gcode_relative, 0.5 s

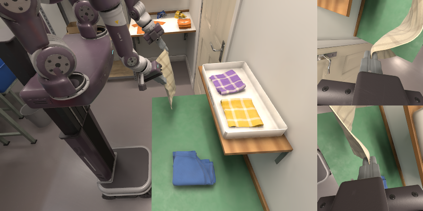R 367 10 1133, 54 29 -79, 84 -16 52, 2. L 387 199 1188, 54 -14 -83, -84 -13 -53, 2. Base. Camera 371 -630 1653, -4 68 -73, 100 -2 -7

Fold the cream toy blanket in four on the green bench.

T1 G91 G1 X-4.2 Y-4.6 Z24.6 A-13.3 B-5.3 C-0.6 S1.3
T2 G91 G1 X-15.9 Y17.1 Z-15.2 A7.7 B-5.4 C-1.4 S0.0
